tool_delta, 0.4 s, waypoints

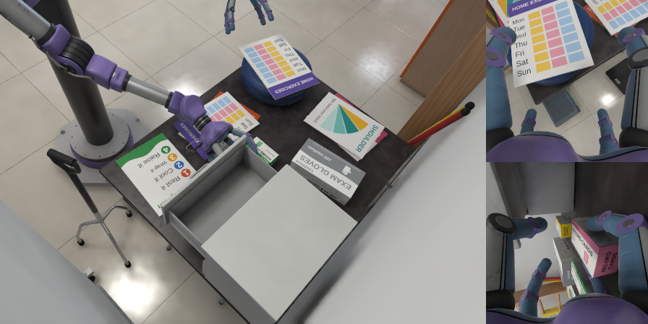R 107 1136 645, 71 26 -65, 35 68 65, 95, tips 0 -57 179, 58 0 179, 0 58 179, -58 0 179. L 126 1052 1254, 31 67 -68, -62 -40 -67, 195, tips 0 110 179, 110 0 179, 0 -110 179, -110 0 179. Camera 1949, 9 86 50, 100 -10 0

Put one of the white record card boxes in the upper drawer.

R500501503500502499477t500521500i497500500m500497500r519500500
